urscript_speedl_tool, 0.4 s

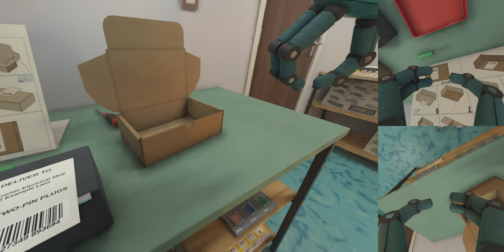R 171 54 225, -10 98 19, -99 -8 -13, 29, tips 0 -23 130, 12 23 130, -12 22 131. L -437 68 156, 5 97 24, -99 7 -9, 29, tips 0 24 129, 12 -22 130, -12 -22 130. Base. Head -7 28. Camera 220, 0 47 88, 100 0 0

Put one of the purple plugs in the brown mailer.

speedl(in_tool([0.000, 0.000, 0.000, 0.00, 0.00, 0.00]), a=5) # right
rq_move(197) # right
set_thumb([0.000, 0.000, 0.000]) # right
set_index([0.000, 0.000, 0.000]) # right
set_middle([0.000, 0.000, 0.000]) # right
speedl(in_tool([0.000, 0.000, 0.000, 0.00, 0.00, 0.00]), a=5) # left
rq_move(121) # left
set_thumb([0.000, 0.064, 0.041]) # left
set_index([0.000, -0.064, 0.041]) # left
set_middle([0.000, -0.064, 0.040]) # left
set_base([0.000, 0.000, 0.000])
set_head([0.00, 0.00])
